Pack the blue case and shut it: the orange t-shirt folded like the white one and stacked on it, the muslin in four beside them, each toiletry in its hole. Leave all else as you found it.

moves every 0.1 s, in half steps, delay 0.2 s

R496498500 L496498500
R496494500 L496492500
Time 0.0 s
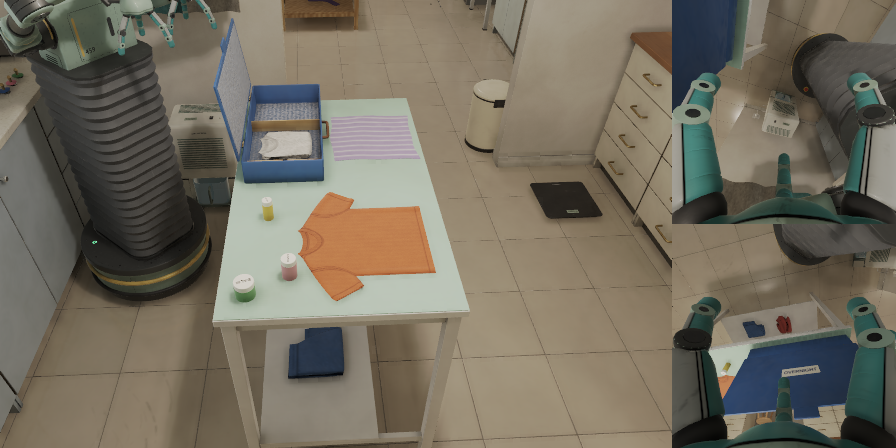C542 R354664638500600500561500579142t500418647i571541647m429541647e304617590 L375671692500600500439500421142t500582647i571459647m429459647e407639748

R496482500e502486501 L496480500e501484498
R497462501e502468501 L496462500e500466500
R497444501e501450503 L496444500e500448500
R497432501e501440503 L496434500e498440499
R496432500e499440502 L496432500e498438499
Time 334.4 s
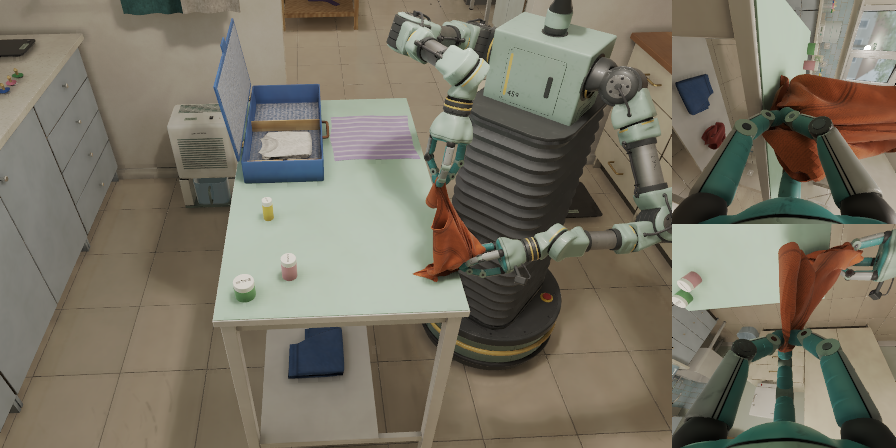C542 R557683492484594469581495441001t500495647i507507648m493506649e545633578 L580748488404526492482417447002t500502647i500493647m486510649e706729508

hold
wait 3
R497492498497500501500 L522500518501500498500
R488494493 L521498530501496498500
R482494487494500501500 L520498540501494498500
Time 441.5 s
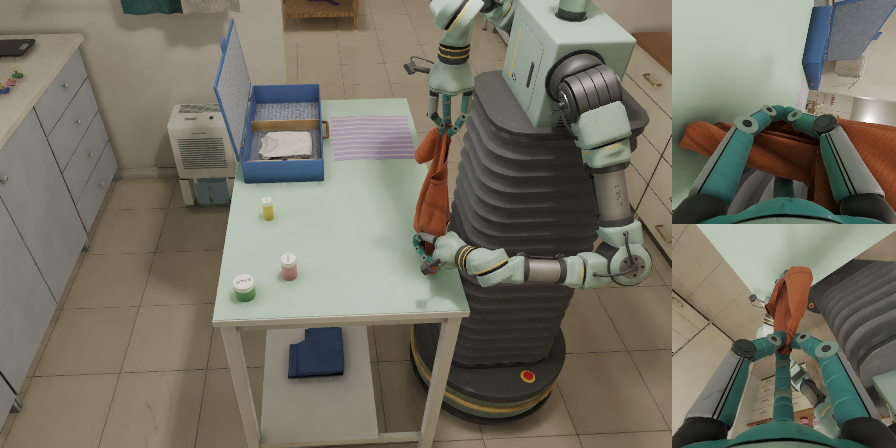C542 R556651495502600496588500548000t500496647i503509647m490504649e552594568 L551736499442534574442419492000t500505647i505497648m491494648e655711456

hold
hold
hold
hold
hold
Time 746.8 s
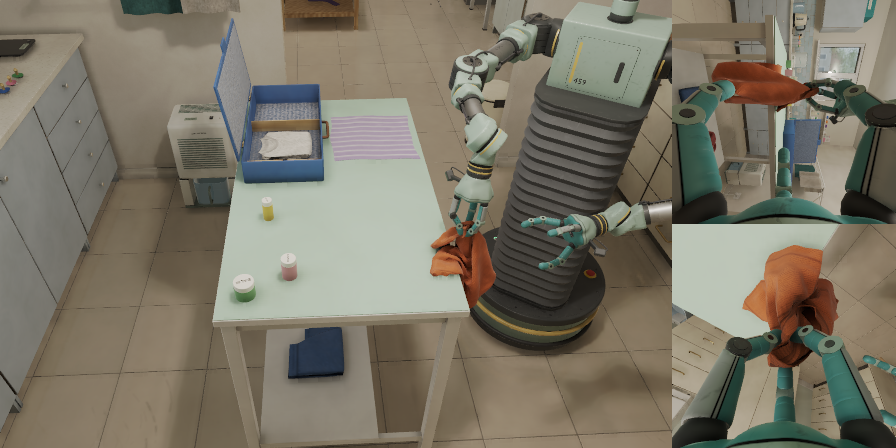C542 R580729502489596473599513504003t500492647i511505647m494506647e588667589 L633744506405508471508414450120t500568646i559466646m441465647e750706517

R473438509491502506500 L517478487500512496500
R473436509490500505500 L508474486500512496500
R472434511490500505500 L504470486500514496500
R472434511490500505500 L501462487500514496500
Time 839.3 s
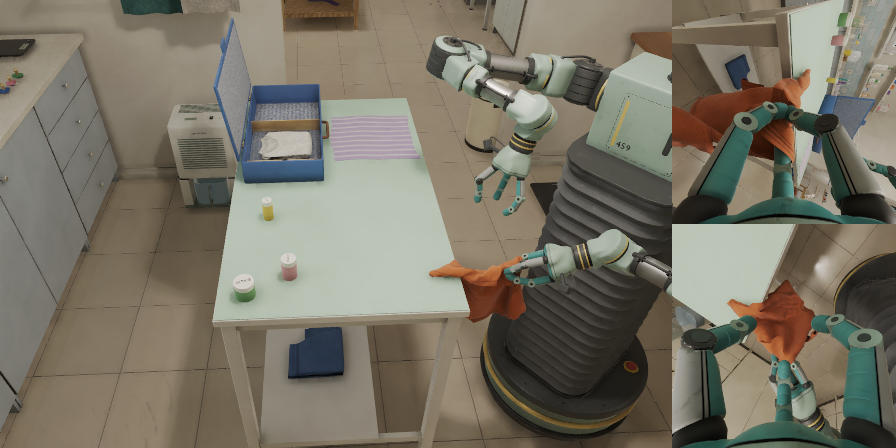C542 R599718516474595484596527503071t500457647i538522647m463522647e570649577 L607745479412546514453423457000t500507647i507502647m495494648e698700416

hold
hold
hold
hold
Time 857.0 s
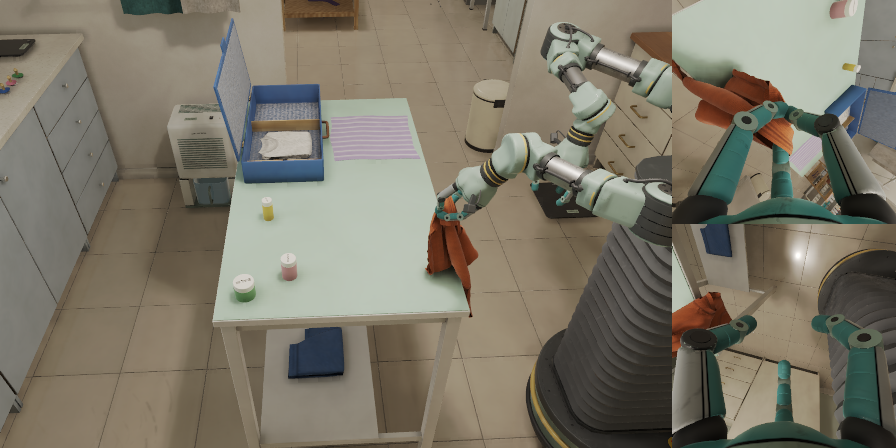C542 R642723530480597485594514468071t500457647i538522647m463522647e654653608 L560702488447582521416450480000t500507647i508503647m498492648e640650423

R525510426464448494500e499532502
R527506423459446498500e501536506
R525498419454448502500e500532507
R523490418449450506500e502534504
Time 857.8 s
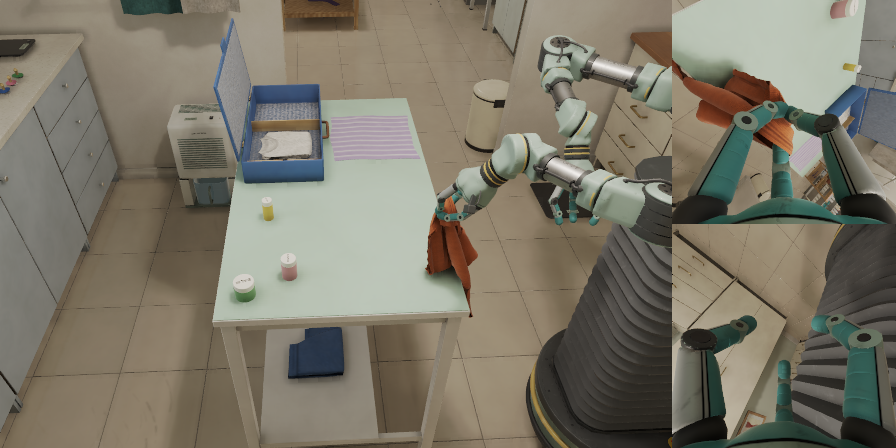C542 R650724505503579439597512521071t500457647i538522647m463522647e653662609 L560703488447582521416450480000t500507647i508503647m498492648e640650423

R486452432432480530500e505544503
R476446440432488533500e505544503
R467442447435498537500e504546500
R459438456435508540500e504550498
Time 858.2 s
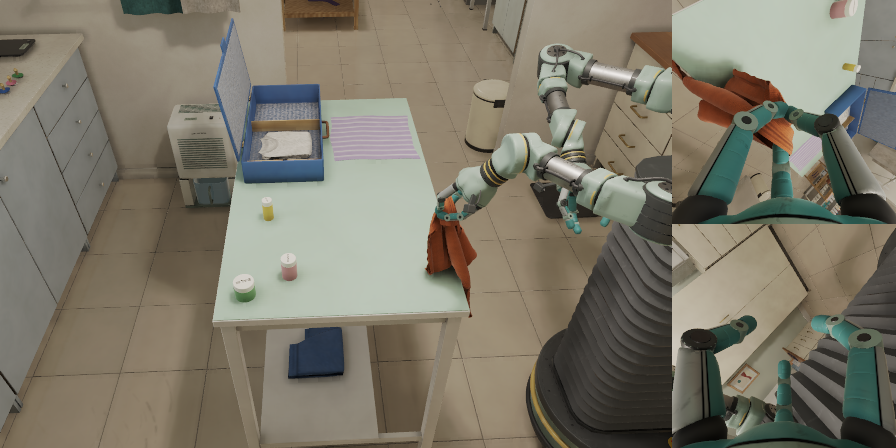C542 R648717492506553415589535528071t500457647i538522647m463522647e654669610 L560703488447582521416450480000t500507647i508503647m498492648e640649424

R455436463438516539500e503552495
R450436471440526536500e501552491
R442440480447534533500e500554488
R435450490453544530500e501560484
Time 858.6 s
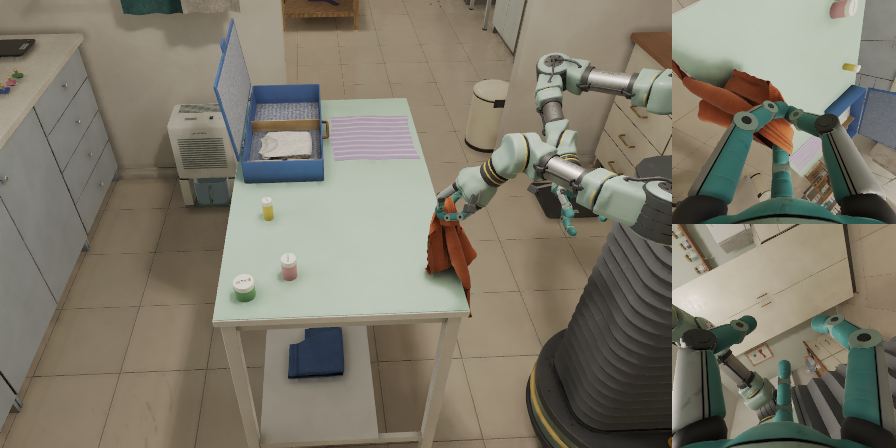C542 R640706485495520402579560508071t500457647i538522647m463522647e655675610 L560702488447582521416450480000t500507647i508503647m498492648e640649424

R429460500460550527500e503566483
R427474511468556520500e504568482
R425490522476560516500e505566480
R427508530486564510500e507566478
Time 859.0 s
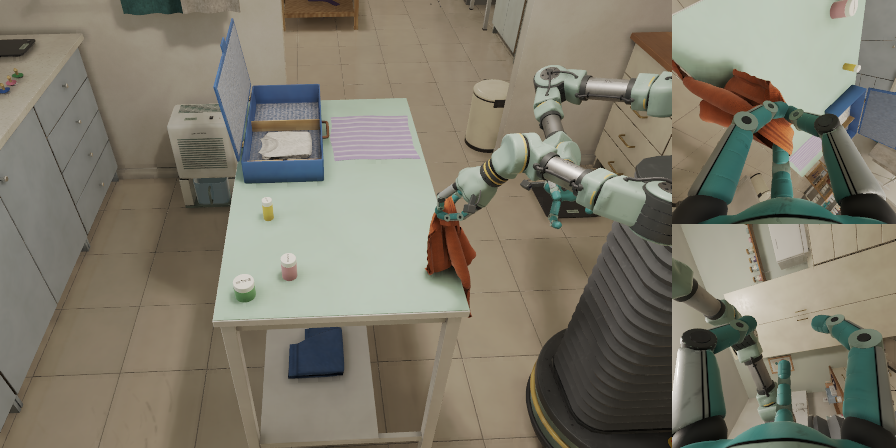C542 R628697484471492405566570474071t500457647i538522647m463522647e655684608 L560702488447582521416450480000t500507647i508503647m498492648e640649424

R431524535497564505500e507562478
R438540539506562501500e508558479
R446552544514558497500e511554479
R455560545519554496500e511552479
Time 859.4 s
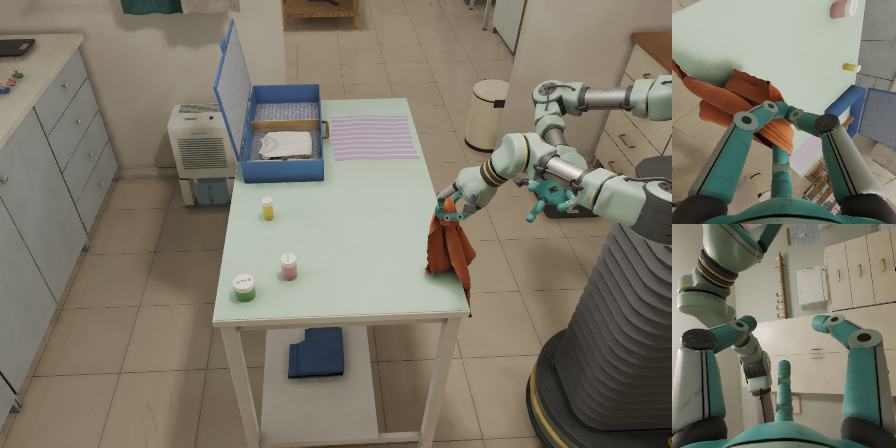C542 R615699490441483421548571449071t500457647i538522647m463522647e656694605 L560702488447582521416450480000t500507647i508503647m498492648e640649424

R465564544523550493500e512548481
R474566542527544491500e512544481
R483564539528538489500e512540484
R489560536528532489500
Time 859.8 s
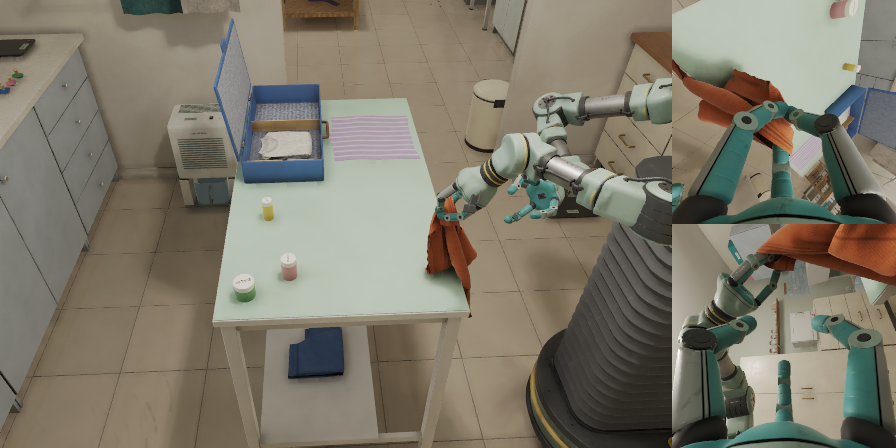C542 R607709498420492441534576444071t500457647i538522647m463522647e658702602 L560702488447582521416450480000t500507647i508503647m498492648e640649424

R495556530528528489500
R499550528525522490500
R502540523522518490500
R503532518519514493500
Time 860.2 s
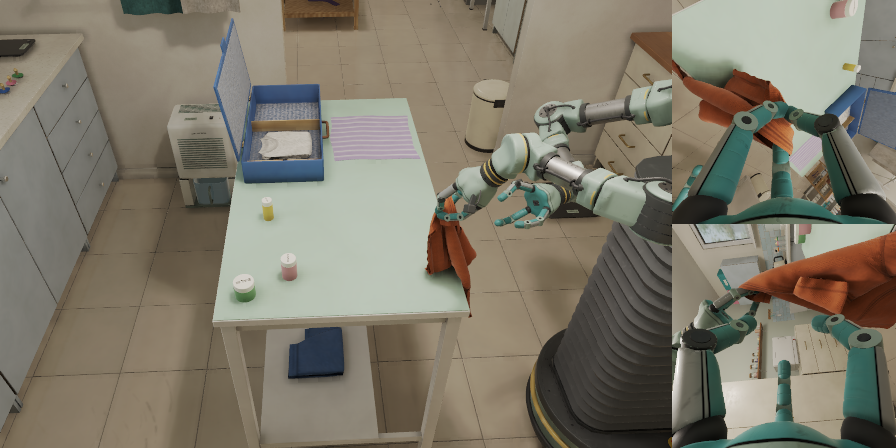C542 R605720504410505456529582451071t500457647i538522647m463522647e660708600 L560702488447582521416450480000t500507647i508503647m498492648e640649424

R504522512513510494500e507516493
R503514507
hold
hold
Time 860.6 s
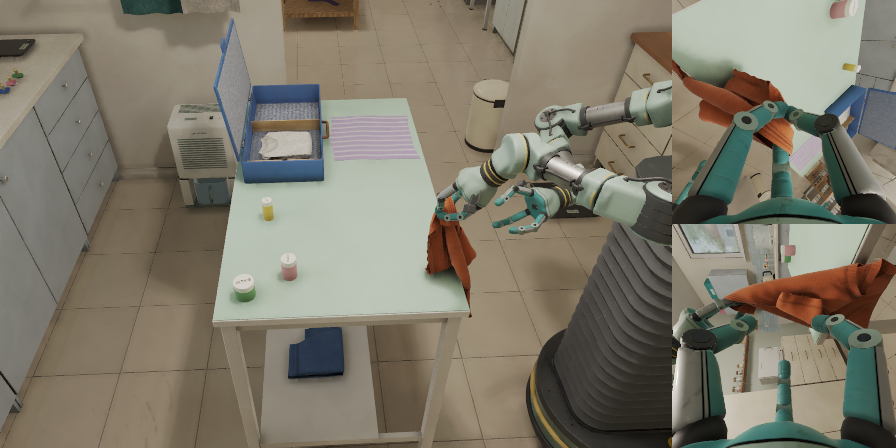C542 R605725507408513463529585457071t500457647i538522647m463522647e661711598 L560702488447582521416450480000t500507647i508503647m498492648e640649424

hold
R501496498t500499500m499500500
R495496492502504501500t500491500i507505500m492504500
R487496487502506501500t500483500i515509500m485508500
R479498480502508501500t500477500i521512500m479512500
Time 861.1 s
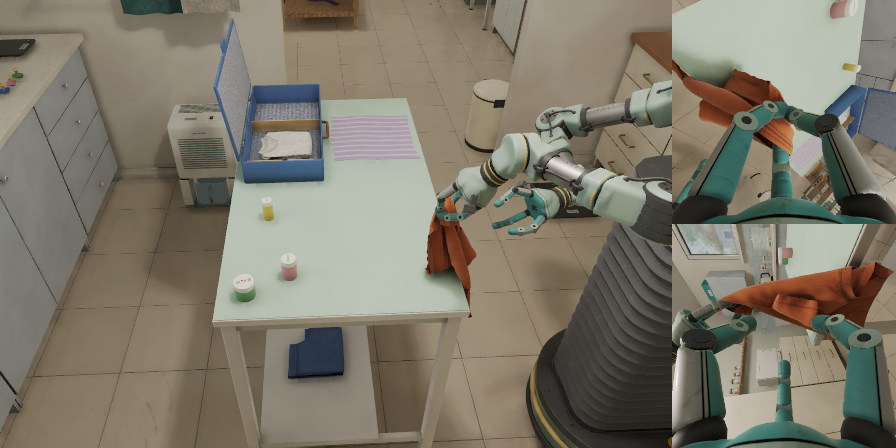C542 R605726508408514464529585457072t500456647i538522647m462522647e662712598 L560702488447582521416450480000t500507647i508503647m498492648e640649424

R475500475500510500500t500474499i523513499m477513499 L501494498498500499500
R469500474499510502500t500481500i520511499m480512499
R466498472499512502500 L503494499
R462498474499514502500t500493500
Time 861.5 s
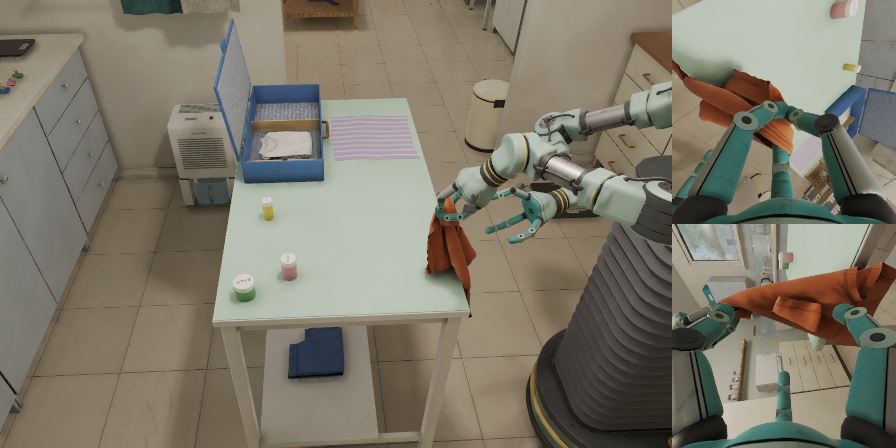C542 R601726505406514469527586456128t500427647i562536647m438536647e660714594 L560702488447582521416450480000t500507647i508503647m498492648e640649424

R460498473500514500500t500495499 L504494500
R457498475500514500500t500498499 L503494499
R453498478501514503500
R449498480501512503500e475496454 L503494499
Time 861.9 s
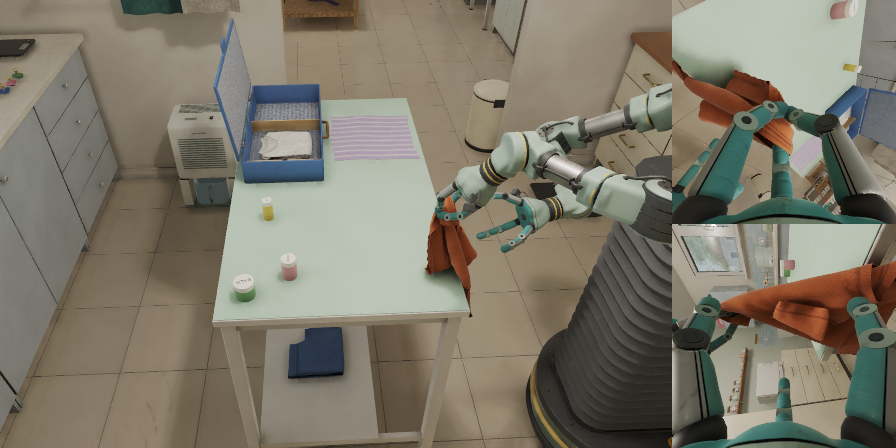C542 R594727501404513475523586454142t500418646i571541646m429541646e657717586 L560702488447582521415451480000t500507647i508503647m498492648e640649424

R445498482499510502500e474488458 L503494499501500498500
R441498485499508502500e474484463
R440498486499508502500e476482464 L503494499
R438498490500508500500 L503494499498500499500
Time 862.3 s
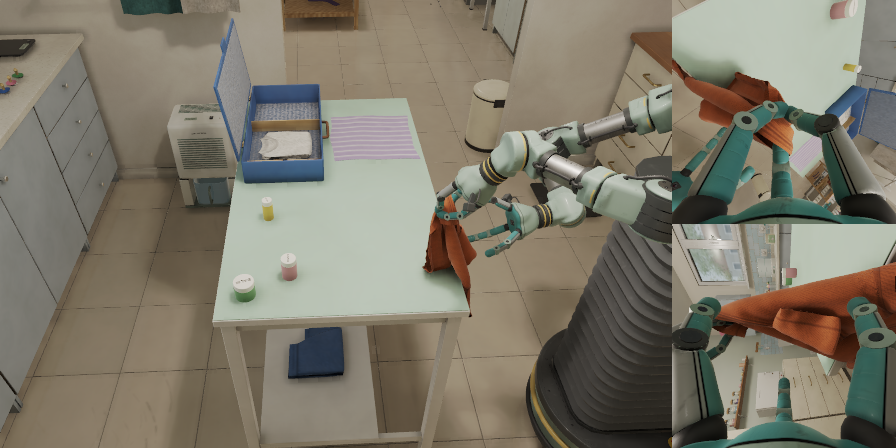C542 R585727498402512482519586453142t500418646i571541646m429541646e654717578 L560702488447582521415451480000t500507647i508503647m498492648e640649424

R438496490500506500500
R438496490500506500500 L503492499
R438496490501506503500
R438496490501506503500 L503494499501500498500
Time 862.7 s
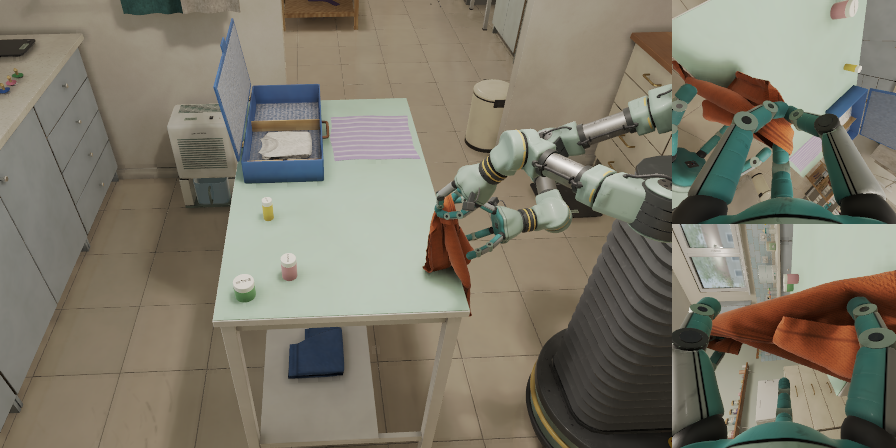C542 R575727496402512486517586452142t500418646i571541646m429541646e650715573 L560701488448583521415451480000t500507647i508503647m498492648e640648425

R440498491 L503494499
R441498492500504500500 L503494499
R443498493 L503494499
R447498495
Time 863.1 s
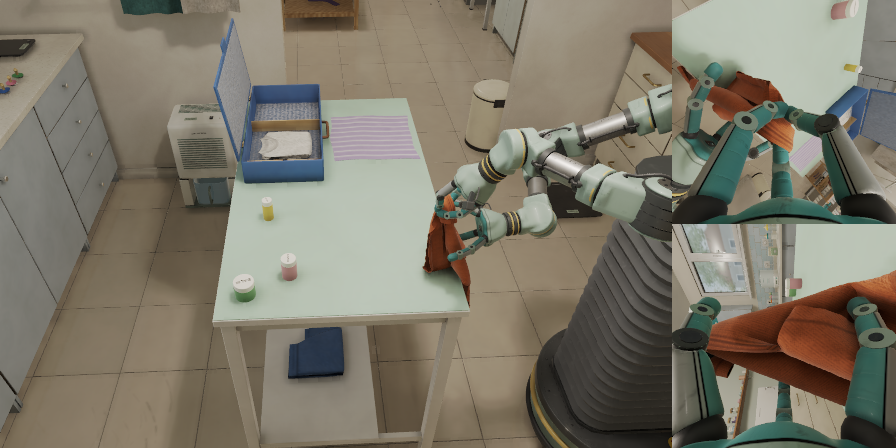C542 R564727495401510489514586451142t500418646i571541646m429541646e647712567 L560701487449583521415452480000t500507647i508503647m498492648e640648425

R449496494 L503494499498500499500
R451498495500502500500
R455498496 L503494502
R458498495e483478466 L502494501
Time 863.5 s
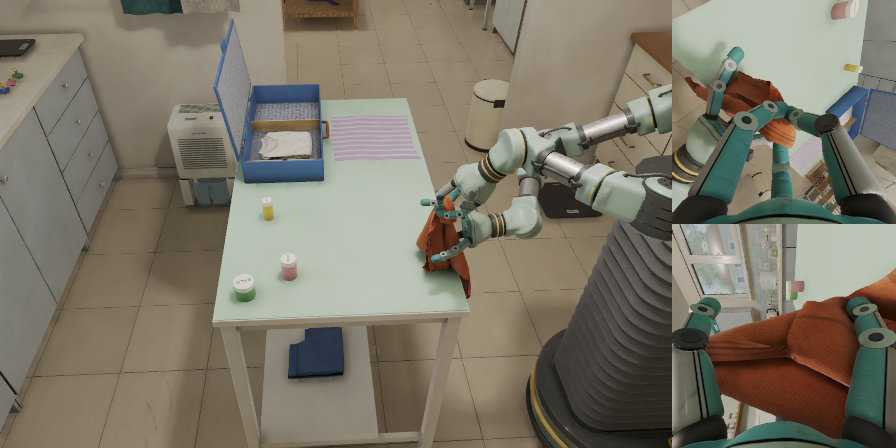C542 R555727494401510490514586451142t500418646i571541646m429541646e644709562 L560700487449584520414452480000t500507647i508503647m498492648e640648425

R463498496 L503494499
R467498496 L503494499
R471496498
hold
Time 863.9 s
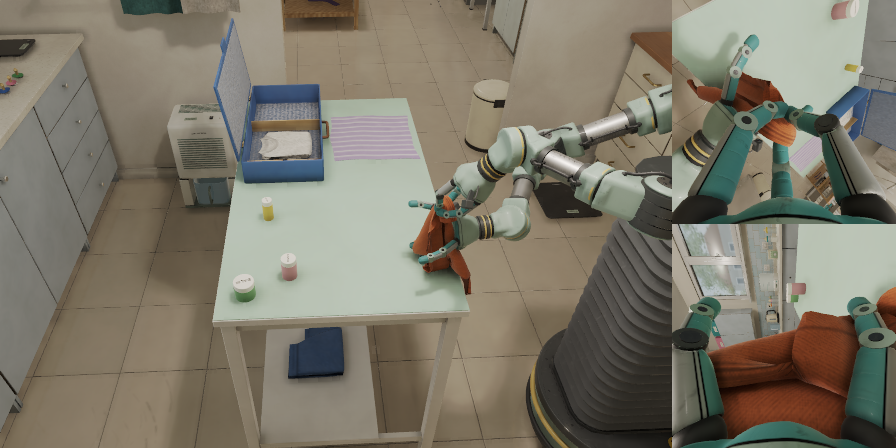C542 R548728493401510491514586451142t500418646i571541646m429541646e642706558 L560700488449584520414453480000t500507647i508503647m498492648e640648426

hold
R500496500
hold
hold
